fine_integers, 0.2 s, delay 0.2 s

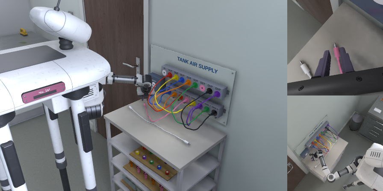R 791 235 60, 31 42 -85, 80 -60 0, 22. Base. Camera -256 -932 924, 59 66 -47, 75 -66 0
79095,23516,6039,-25098,-12639,-7084,2201,0,0,0

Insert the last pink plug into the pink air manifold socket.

79155,23585,4691,-25052,-12696,-7089,2201,-5,-1,-1
